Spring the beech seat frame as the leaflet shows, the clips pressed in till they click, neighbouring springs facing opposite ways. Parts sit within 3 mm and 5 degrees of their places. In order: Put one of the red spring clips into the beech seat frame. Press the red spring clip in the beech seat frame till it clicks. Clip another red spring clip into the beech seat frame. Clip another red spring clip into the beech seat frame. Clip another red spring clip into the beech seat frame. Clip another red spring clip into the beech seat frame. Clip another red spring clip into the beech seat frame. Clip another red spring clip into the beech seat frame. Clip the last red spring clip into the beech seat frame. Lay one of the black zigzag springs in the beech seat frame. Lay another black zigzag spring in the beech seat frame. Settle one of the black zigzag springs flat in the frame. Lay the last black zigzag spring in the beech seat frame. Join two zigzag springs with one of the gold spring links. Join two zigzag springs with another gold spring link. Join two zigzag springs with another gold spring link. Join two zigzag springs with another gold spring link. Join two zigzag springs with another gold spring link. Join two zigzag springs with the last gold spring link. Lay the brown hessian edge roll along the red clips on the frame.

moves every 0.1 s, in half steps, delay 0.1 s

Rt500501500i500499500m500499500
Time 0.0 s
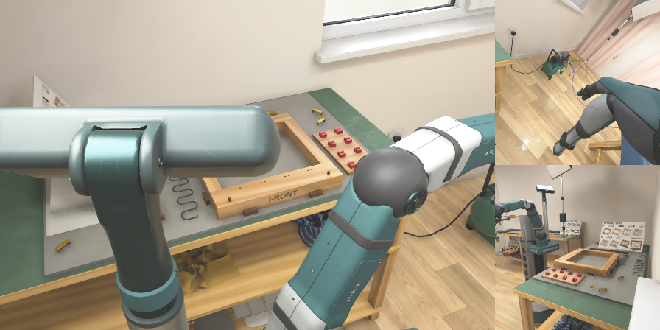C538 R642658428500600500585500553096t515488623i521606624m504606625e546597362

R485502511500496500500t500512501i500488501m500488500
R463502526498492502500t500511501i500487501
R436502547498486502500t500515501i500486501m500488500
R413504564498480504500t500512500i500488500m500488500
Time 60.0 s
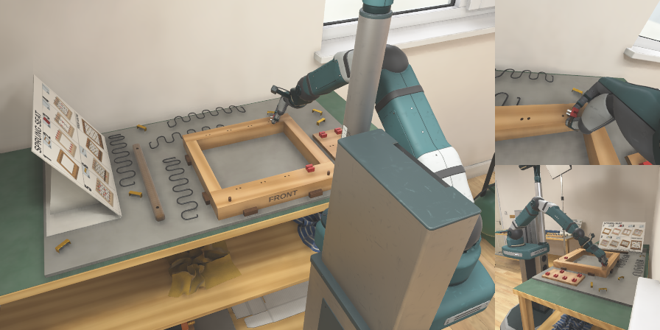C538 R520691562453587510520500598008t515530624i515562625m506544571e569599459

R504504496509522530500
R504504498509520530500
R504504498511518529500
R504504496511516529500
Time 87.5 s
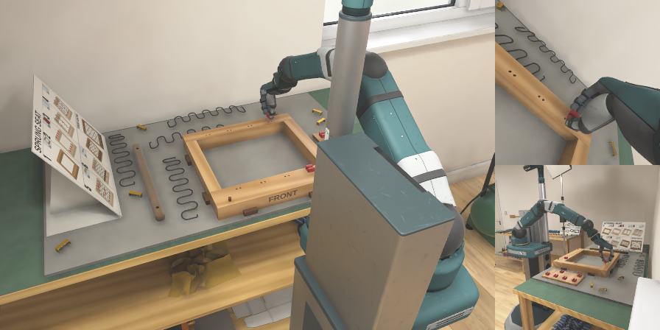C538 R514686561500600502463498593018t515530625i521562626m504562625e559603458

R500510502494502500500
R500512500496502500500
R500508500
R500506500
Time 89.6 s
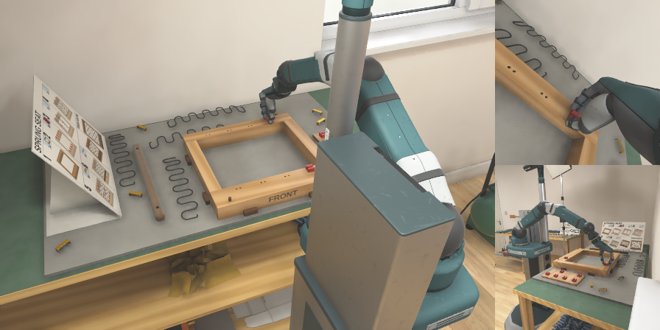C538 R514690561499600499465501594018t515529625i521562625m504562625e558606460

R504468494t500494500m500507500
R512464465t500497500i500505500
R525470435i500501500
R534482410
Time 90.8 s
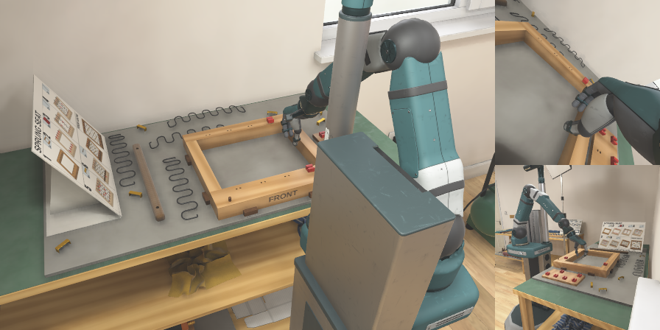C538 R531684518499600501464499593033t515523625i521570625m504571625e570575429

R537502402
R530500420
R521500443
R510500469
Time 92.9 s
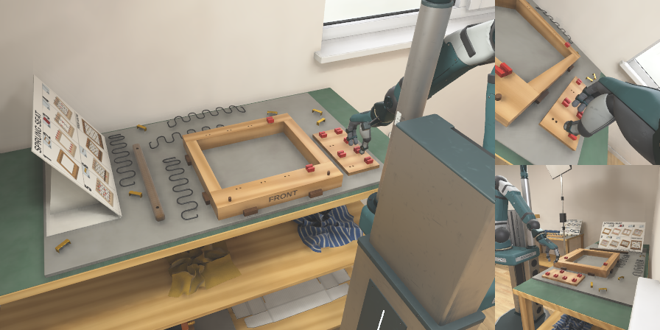C538 R580684510500600500463500593033t515523625i521570625m504571625e617568428

B515500500
hold
hold
hold
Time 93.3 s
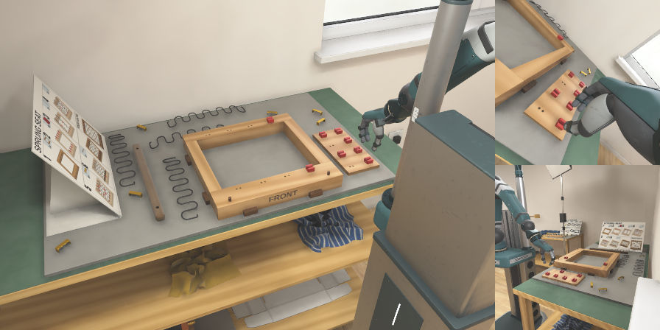C538 R588684513500600500464500593033t515523625i521570625m504571625e624568431

hold
R504520500 B500500500
R506540500
R508552502500502500500
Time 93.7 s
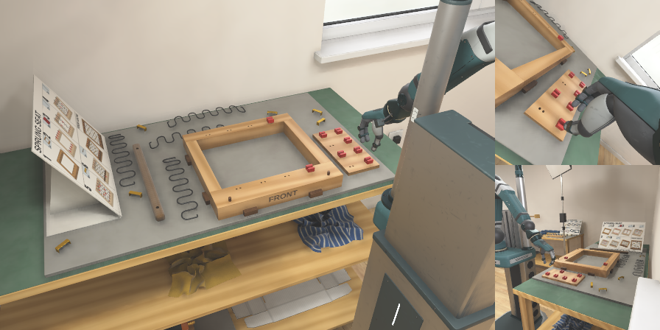C538 R588685513500600500463500593033t515523625i521570625m504571625e624569431

R508552502
R506548500
R502538500
R502522500
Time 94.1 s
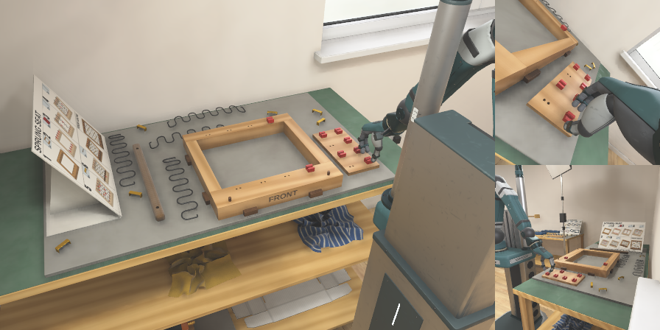C538 R589696513500600500465500593033t515523625i521570625m504571625e621572440

R500506500500500500500
hold
hold
hold
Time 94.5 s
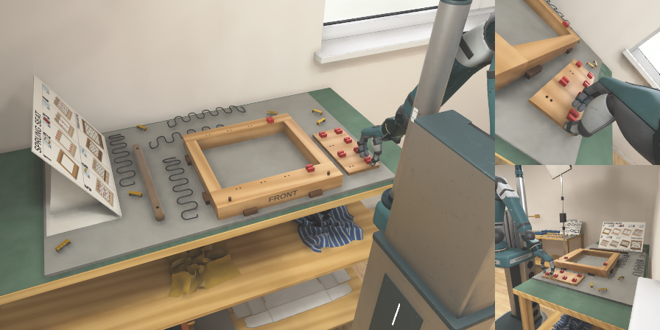C538 R589698514500600500465500593033t515523625i521570625m504571625e620573442

Rt500506500i500495500m500496500
hold
Rt500506500m500496500
Rt500505500i500495500m500495500
hold
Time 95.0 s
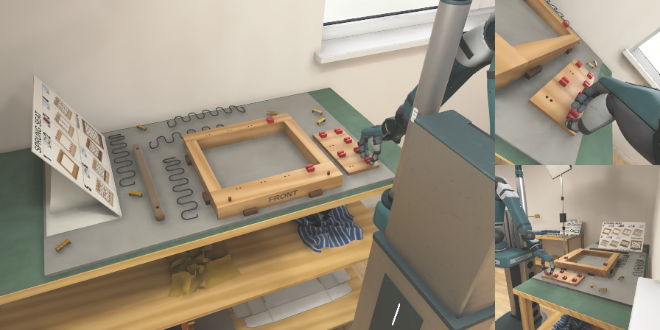C538 R589698513500600500464500593023t515529625i521565625m504567625e620573442

Rt500501499i500499500m501500500
Rt501507498i500496499m500499500
Rt501512497i499493498m500497499
R500492500t501515496i499491497m500495498
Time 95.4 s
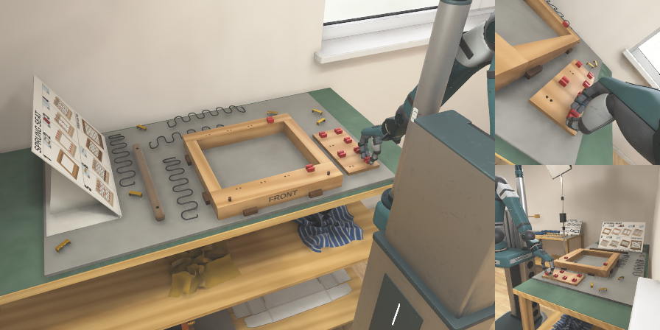C538 R589698513500600500464500593018t515532624i521563625m504565625e620573442

R500478500i499490497
R500458500m500495498
R502440500t501511497m500496499
R502438498i500492498
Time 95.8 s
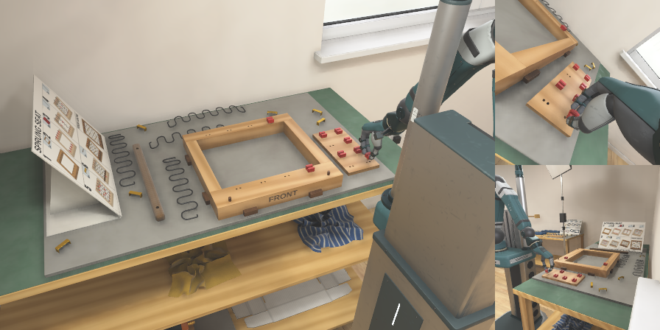C538 R589693514500600500465500593015t515533624i521562625m504564625e621571438

R504446492t501510497m500497499
R502464492t501509497i500494498
R502482496t501508498m500498499
Rt501507498i500495498
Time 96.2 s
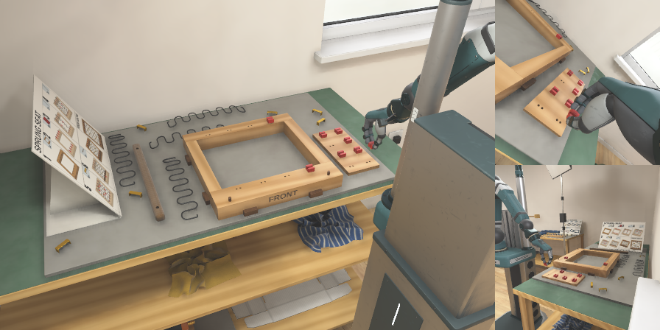C538 R590683512500600500465500593016t515532624i521562625m504564625e625568429

hold
Rt501508498
Rt501509497i499494498m501497499 B497500500
Rt501510497i499493498 B489500500
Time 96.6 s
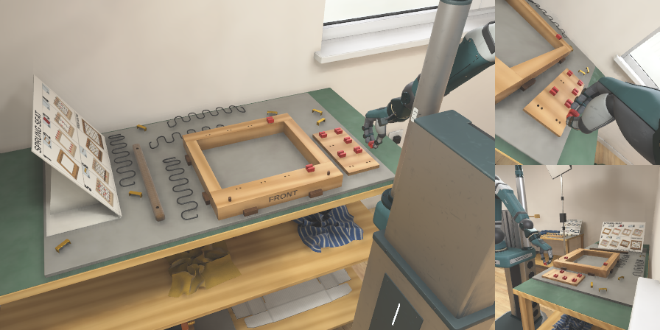C538 R590683512500600500465500594016t515532624i521563625m504564625e625568428

B476500500
Rt501511497i500492498m500496499 B463500501
Rt501512497i500491498 B452500501
B443500501
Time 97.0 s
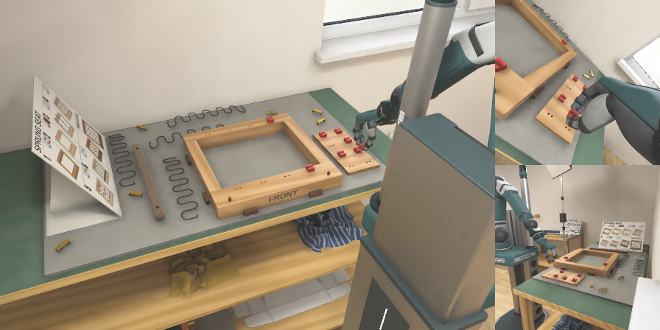C538 R580683508500600500465500594016t515532624i521562625m504564625e617568425

R500500498i500492498 B436500500
Rt501510497i499494498m500497499 B433500500
Rt501508498i499495498m500498499 B432500500
Rt500506498i499496498 B434500500
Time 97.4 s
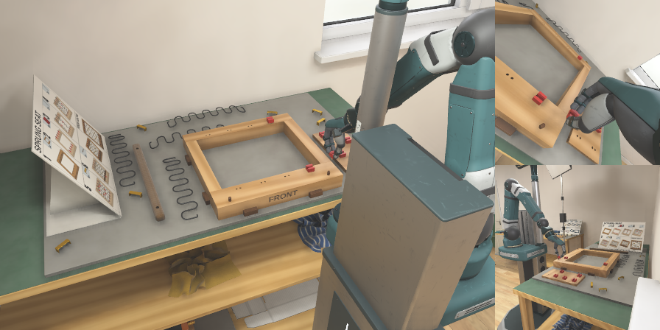C538 R555683499500600500465500594016t515532624i521562625m504564625e594568416

Rt500505499i500496499 B438500500
B444500500
Rt501508498i500494499 B454500500
B465500500
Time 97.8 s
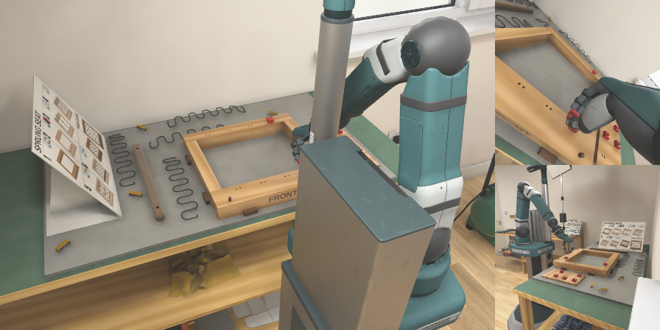C538 R532683490500600500465500594017t515531624i521562625m504564625e570568407

Rt501508498i500495499 B478500500
Rt501507498i500496498
Rt501506499i500496499
Rt501505499i500497499m500499500
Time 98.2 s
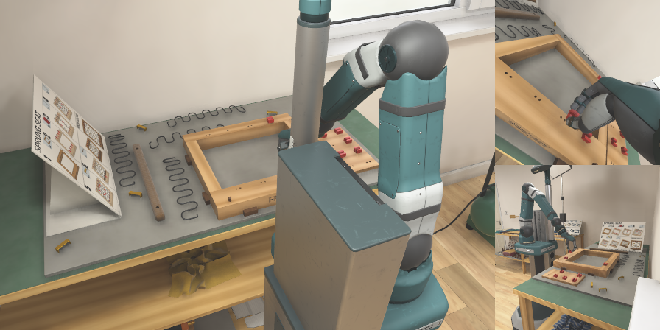C538 R525683487500600500464500593016t515532624i521562625m504564625e561568403

hold
Ri500496499
Ri500497499
Rt500504499
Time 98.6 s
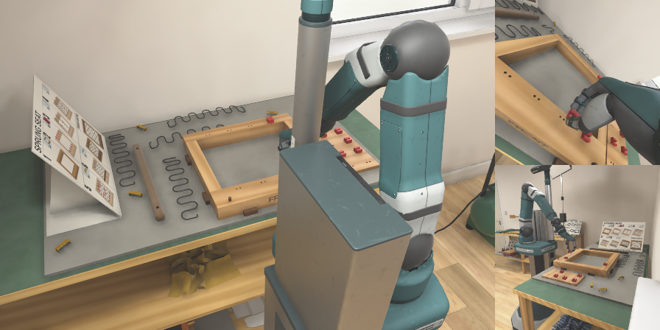C538 R525683487500600500465500594017t515531625i521563625m504564625e561568404

hold
R500500500
hold
hold
R498504498500502502500
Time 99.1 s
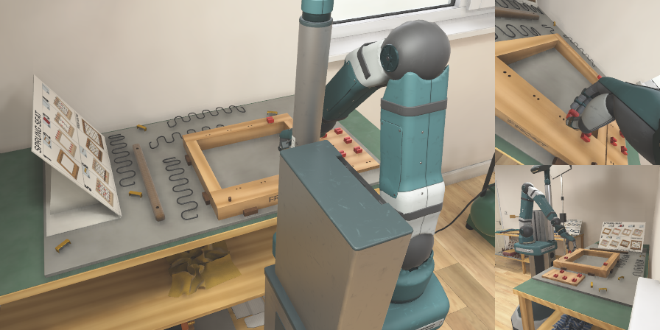C538 R525683487500600500465500594017t515531625i522563625m504564625e561568404

R496510496502504504500
R494512496502504506500
R494512498504504506500
R496508498
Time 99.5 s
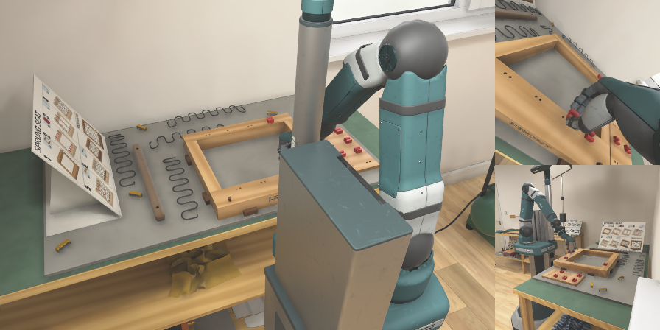C538 R524685487497600501467498594017t515531625i522563625m504564625e560568404

R498504498500502502500
hold
hold
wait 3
R500506500
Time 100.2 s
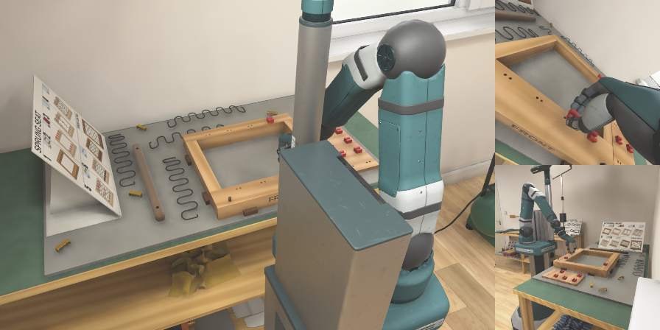C538 R524686487496600502468497595017t515531625i522563625m504564625e560568405

R500514500
R500516500
R500514500
hold
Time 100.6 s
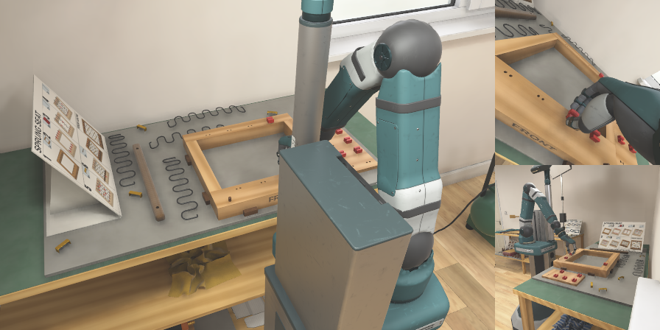C538 R524688487496600502468497595017t515531625i522563625m504564625e559569407

hold
hold
R500506500t501511497i499493498m500496498
R500510500t502520493i499488496m500493497
R500514500t503527489i499483493m500491496
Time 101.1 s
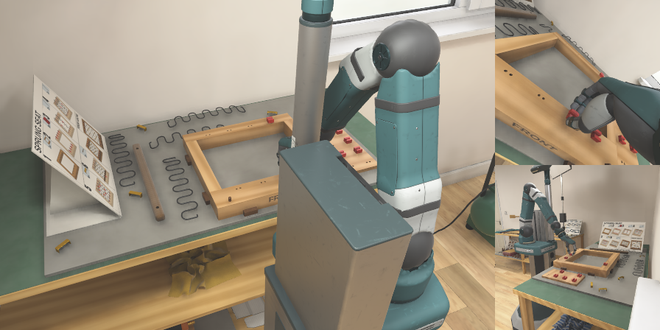C538 R524689487496600502468497595017t515531624i521562625m504564625e559569408

R500512500
Ri499483494
R500508500
hold
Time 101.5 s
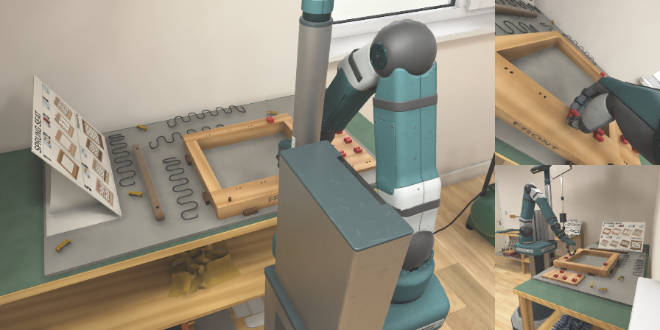C538 R524691487496600502468497595014t515533624i521562625m504563624e558570410

hold
R500504500t501513496i499491497m500496499
R500502500t500499500i500499500m500499500
R500500500t500498500i500502500m500502500
R502498500t500496500i500504500m500504500
R502488500t500493500i500508500m500508500
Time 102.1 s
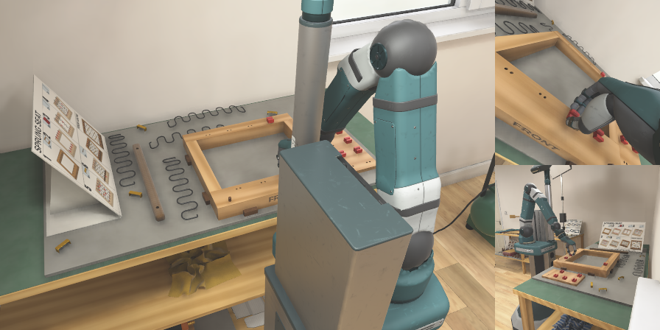C538 R524690487496600502468497595017t515531624i521563625m504563625e558570409

R498476504t500492500i500508500m500508500
R491466522t500495500i500505500m500504501
R482466545498498498500i500501500m500500501
R472480572
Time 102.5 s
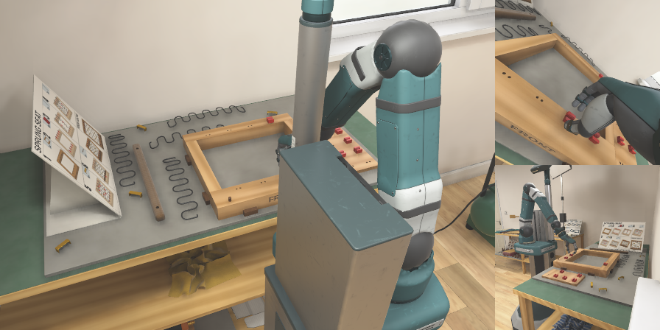C538 R523686488496600502468497595033t515524624i521571625m504571625e559569407

R464494588498496496500
R463502594500496496500
R466502590500496496500
R474502571502496498500
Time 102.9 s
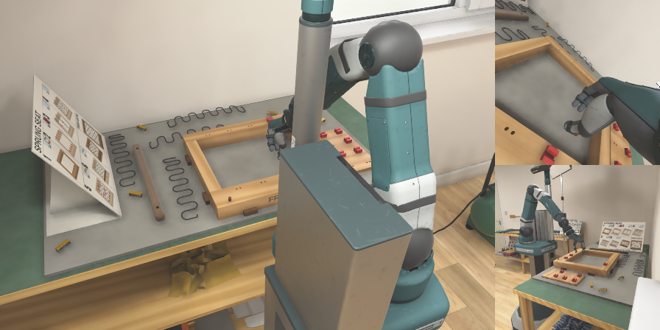C538 R517684505498600500466500594032t515523624i521570625m504570625e555573418

R481500551502498498500
R489500527
hold
hold
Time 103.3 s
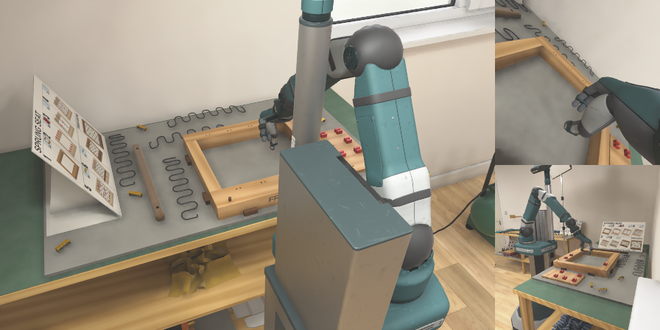C538 R512684516500600500464500593032t515523624i521570625m504570625e552577426

R500500498500500500500
hold
hold
hold
B507500500
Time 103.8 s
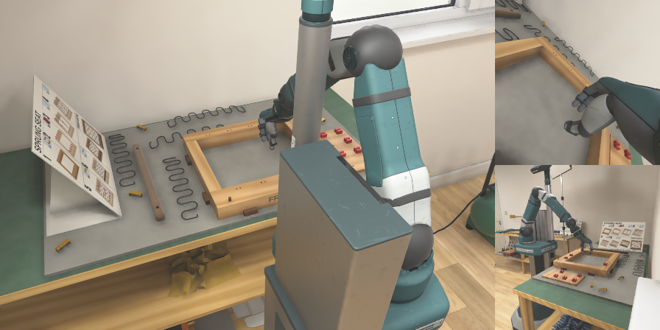C538 R512684516500600500464500593032t515523624i521570625m504570625e552578426

B518500500
B532500500
B543500499
B554500499
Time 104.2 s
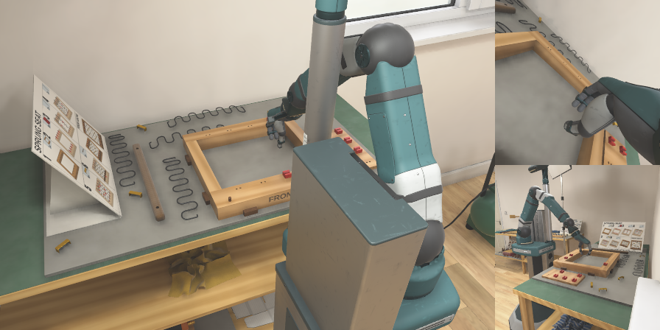C538 R520684519500600500464500593032t515523624i521570625m504570625e558578429

B561500499
B566500500
B568500500
B568500500
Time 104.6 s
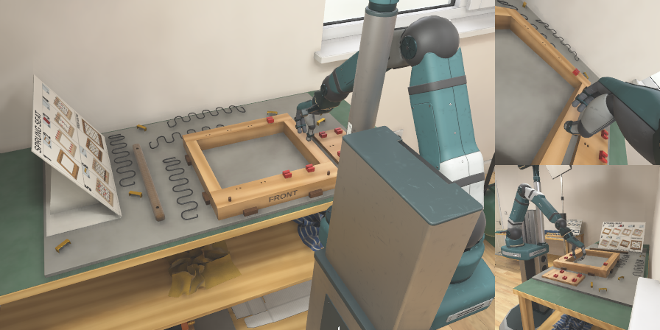C538 R547684530500600500464500593032t515523624i521570625m504570625e587577440

B564500499
B556500499
B547500500
B537500500
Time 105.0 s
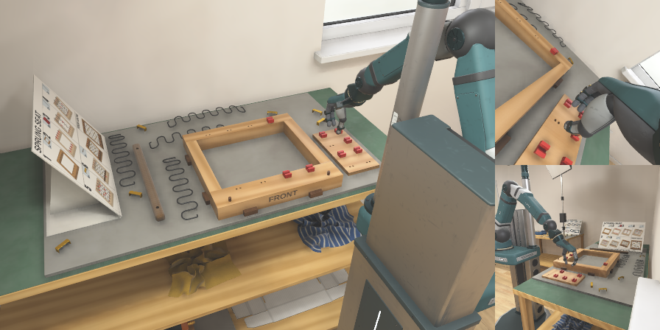C538 R568684538500600500464500593032t515523624i521570625m504570625e604577446

B524500500
hold
hold
hold
